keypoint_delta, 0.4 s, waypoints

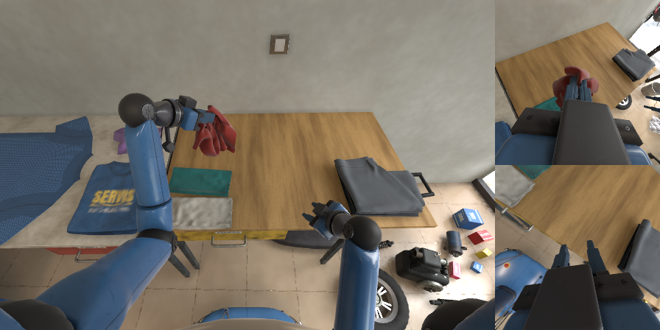R 205 650 322, -22 76 61, 69 -32 65, 36. L -117 432 526, 53 57 62, 76 0 -65, 6. Base. Head 0 52. Camera 1650, 0 78 62, 100 0 0

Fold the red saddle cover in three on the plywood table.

R499500500500499500500499500 L498500500498500503505500497 B500470500 E499500
